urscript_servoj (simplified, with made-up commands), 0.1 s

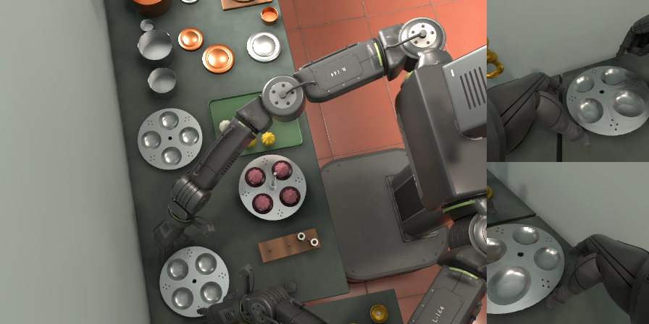R joints 80 -2 -100 36 95 -35 22, 683 77 36, -10 29 -95, 94 34 0, 56, tips 12 -8 104, 13 85 105, 5 36 62, -8 34 55, -18 33 50. L joints 101 48 -124 98 50 -39 100, 606 216 60, 9 -30 -95, -95 -31 1, 56, tips 13 8 104, 13 -86 105, 5 -37 62, -8 -34 55, -18 -33 50. Torso joints 671. Base. Camera 553 270 1402, -5 -27 -96, -98 20 0
right: servoj([1.3908, -0.0311, -1.7431, 0.6253, 1.6655, -0.6153, 0.3895])
right: rq_move(79)
right: set_thumb([0.012, -0.008, 0.104])
right: set_index([0.013, 0.085, 0.105])
right: set_middle([0.005, 0.036, 0.062])
right: set_ring([-0.008, 0.034, 0.055])
right: set_little([-0.018, 0.033, 0.050])
left: servoj([1.7547, 0.8376, -2.1641, 1.7147, 0.8809, -0.6887, 1.7400])
left: rq_move(77)
left: set_thumb([0.013, 0.008, 0.104])
left: set_index([0.013, -0.086, 0.105])
left: set_middle([0.005, -0.037, 0.062])
left: set_ring([-0.008, -0.034, 0.055])
left: set_little([-0.018, -0.033, 0.050])
set_torso([0.671])
set_base([0.000, 0.000, 0.0000])

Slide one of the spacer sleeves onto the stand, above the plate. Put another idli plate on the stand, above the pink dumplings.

right: servoj([1.3910, -0.0298, -1.7434, 0.6276, 1.6652, -0.6149, 0.3906])
right: rq_move(80)
right: set_index([0.013, 0.086, 0.105])
left: servoj([1.6737, 0.8214, -2.1325, 1.6013, 0.8710, -0.6496, 1.7128])
left: rq_move(78)
left: set_little([-0.018, -0.033, 0.049])
